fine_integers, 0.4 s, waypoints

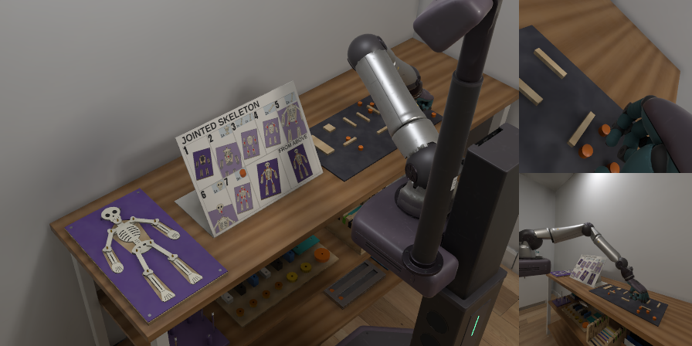R 462 -485 43, 0 0 -100, 15 -99 0, 12, tips 17 28 107, 17 66 108, 6 43 75, -10 40 66, -21 39 60. Base. Camera -560 1057 1364, 57 -49 -66, -65 -76 0
46237,-48518,4345,-31292,-2295,-17,1184,1725,2798,10676,1726,6616,10819,624,4349,7461,-1009,4022,6631,-2150,3891,6007,0,0,0

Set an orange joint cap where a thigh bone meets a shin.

47249,-49760,840,-31291,-2288,-12,1196,1729,2790,10677,1688,6625,10819,621,4352,7475,-1011,4022,6641,-2123,3895,6016,2,6,0
